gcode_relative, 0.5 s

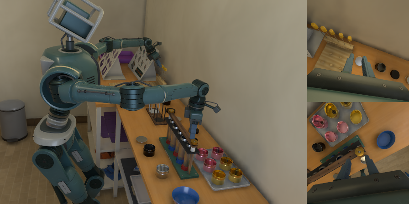R 588 -223 225, 1 0 -100, -11 -99 0, 42. L 502 723 230, 52 22 -82, 38 -93 -1, 25. Base. Camera 322 -1250 830, 8 91 -41, 99 -4 9

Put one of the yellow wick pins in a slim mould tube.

T2 G91 G1 X-0.1 Y-0.7 Z-0.1
M100 (base) -8.5 24.7 -1.4
